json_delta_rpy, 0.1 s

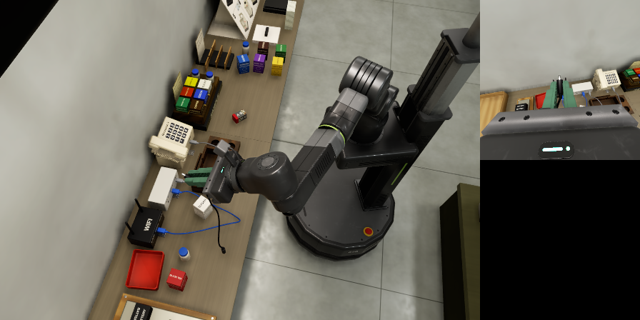R 687 381 460, 77 -35 -53, -42 -91 -1, 11. Base. Camera 627 832 1253, -6 -52 -85, -99 11 0

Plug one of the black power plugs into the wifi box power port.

{"arm": {"position": {"x": 3.5, "y": 8.0, "z": 0.9}, "rotation": {"roll": 0.0, "pitch": 0.0, "yaw": 1.8}, "grip": 0.05}}
